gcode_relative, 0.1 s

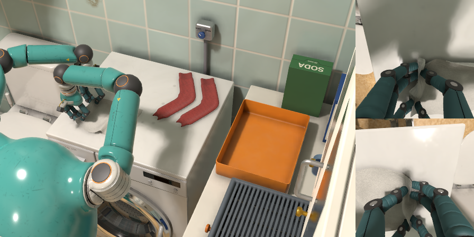R 449 135 868, 6 -1 -100, 1 100 -1, 2, tips 0 -22 143, 12 -1 144, -12 -4 143. L 553 126 866, -5 -1 -100, -1 -100 1, 0, tips 0 18 143, 12 -1 145, -12 2 146. Base. Camera -564 -744 2181, 63 28 -72, 37 -93 -3

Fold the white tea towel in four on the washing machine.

T1 G91 G1 X0.0 Y0.0 Z0.0 A0.0 B0.0 C0.0 S0.0
T2 G91 G1 X0.0 Y0.0 Z0.0 A0.0 B0.0 C0.0 S0.0
